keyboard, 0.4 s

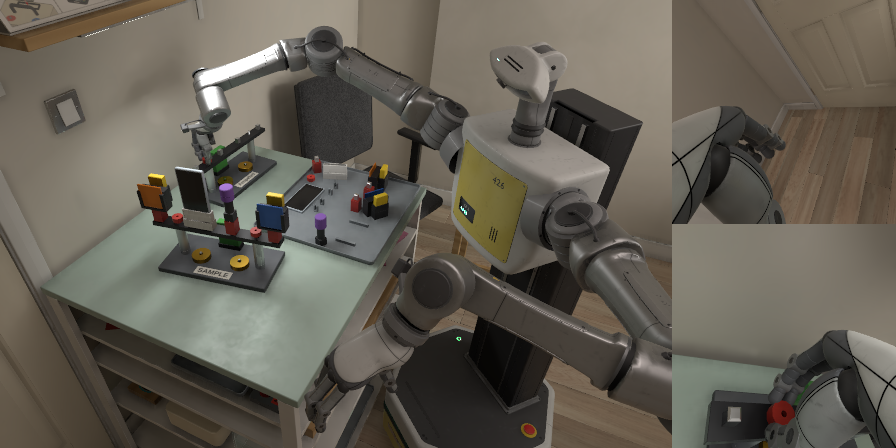R -396 733 1285, -1 100 0, -53 -1 85, 20, tips 16 33 133, 28 65 134, 11 74 136, -11 46 60. L 27 639 414, 0 100 0, 93 0 38, 104, tips 9 10 133, 25 -112 135, 6 -113 135, -11 -113 131. Base. Camera 872, 0 61 79, 100 0 0

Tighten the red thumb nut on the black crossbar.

R> r1 q26 z9 thumb -2 -7 0 index 0 8 1 middle 0 6 0 ring 0 -1 3
